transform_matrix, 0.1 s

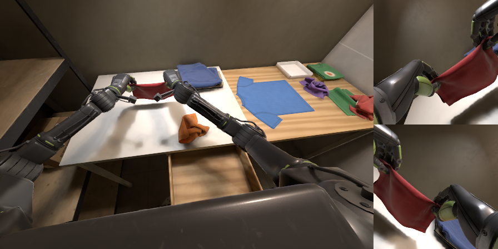R 666 14 952, 60 16 -78, 76 20 62, 0, tips 16 44 122, 20 61 126, 3 58 125, -12 52 122, -28 54 110. L 666 192 952, 60 -15 -78, -76 18 -62, 0, tips 17 -44 122, 22 -60 126, 4 -57 126, -12 -52 122, -28 -54 110. Base. Head -8 55. Camera 95 -8 1373, 57 -8 -82, -14 -99 0
right matrix: -0.250 0.756 0.605 0.666 0.968 0.196 0.155 0.014 -0.001 0.625 -0.781 0.952; gripper: 0.000; thumb: 0.016 0.044 0.122; index: 0.020 0.061 0.126; middle: 0.003 0.058 0.125; ring: -0.012 0.052 0.122; little: -0.028 0.054 0.110
left matrix: -0.237 -0.760 0.605 0.666 -0.971 0.181 -0.154 0.192 0.008 -0.624 -0.781 0.952; gripper: 0.000; thumb: 0.017 -0.044 0.122; index: 0.022 -0.060 0.126; middle: 0.004 -0.057 0.126; ring: -0.012 -0.052 0.122; little: -0.028 -0.054 0.110
base: 0.000 0.000 0.000
head: -0.140 0.959

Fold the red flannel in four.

right matrix: -0.250 0.736 0.629 0.665 0.968 0.194 0.158 0.035 -0.005 0.649 -0.761 0.949; thumb: 0.018 0.065 0.111; index: 0.020 0.042 0.119; middle: 0.004 0.050 0.122; little: -0.028 0.053 0.110
left matrix: -0.237 -0.742 0.628 0.666 -0.972 0.177 -0.157 0.213 0.005 -0.647 -0.762 0.949; thumb: 0.018 -0.065 0.112; index: 0.020 -0.042 0.119; middle: 0.004 -0.049 0.121; ring: -0.012 -0.053 0.122
